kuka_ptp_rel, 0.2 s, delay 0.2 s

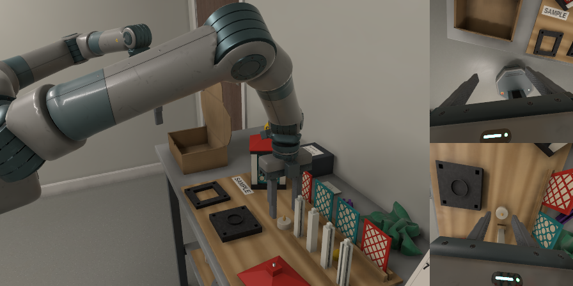R joints -61 143 24 91 -60 47 -41, 635 -391 64, 0 -1 -100, 94 -35 0, 57. L joints 96 33 -82 112 -81 99 -100, 537 121 237, 0 0 -100, 0 -100 0, 128. Torso joints 703. Base. Camera -9 -923 633, 57 72 -40, 77 -64 -5

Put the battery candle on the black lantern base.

R: PTP_REL {A1 -1.50, A2 -0.16, A3 0.23, A4 -0.67, A5 -0.07, A6 -1.11, A7 -0.42}
L: PTP_REL {A1 0.03, A2 -0.06, A3 0.01, A4 -0.03, A5 0.02, A6 0.01, A7 0.03}
